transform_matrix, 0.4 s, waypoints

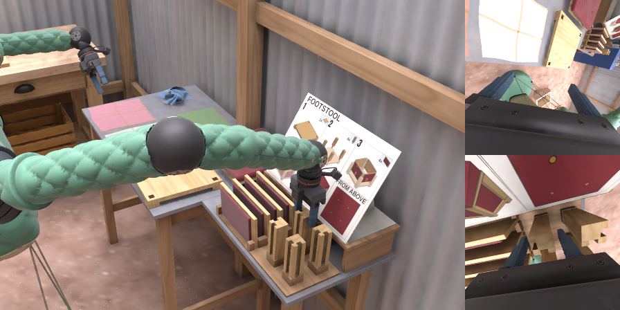R 848 -497 144, 0 0 -100, -1 -100 0, 59. L 550 437 251, 13 -64 -76, -1 -77 64, 110. Base. Camera 69 -1431 1103, 42 74 -53, 87 -49 1
right matrix: 1.000 -0.013 -0.003 0.848 -0.013 -1.000 -0.002 -0.497 -0.003 0.002 -1.000 0.144; gripper: 0.059
left matrix: 0.991 -0.011 0.134 0.550 0.078 -0.766 -0.639 0.437 0.110 0.643 -0.758 0.251; gripper: 0.110
base: 0.000 0.000 0.000

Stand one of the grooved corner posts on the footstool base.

right matrix: 1.000 -0.012 0.001 0.848 -0.012 -1.000 -0.002 -0.497 0.001 0.002 -1.000 0.123; gripper: 0.056
left matrix: 0.991 -0.011 0.134 0.550 0.078 -0.765 -0.639 0.437 0.110 0.644 -0.757 0.251
